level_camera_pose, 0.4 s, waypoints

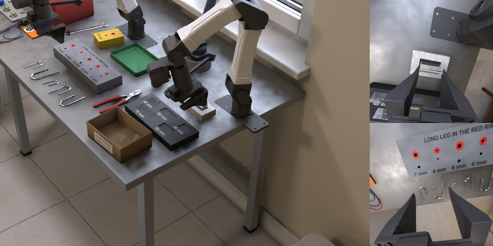R -424 1129 1848, -3 100 -3, 64 -1 -77, 75. L 73 1196 1586, 20 97 16, 62 0 -78, 49. Camera 1252, 1 63 77, 100 -2 0
R394782712497600497564499423075 L518799646520597516562500422049

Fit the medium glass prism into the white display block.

L518801647519597516562500422046
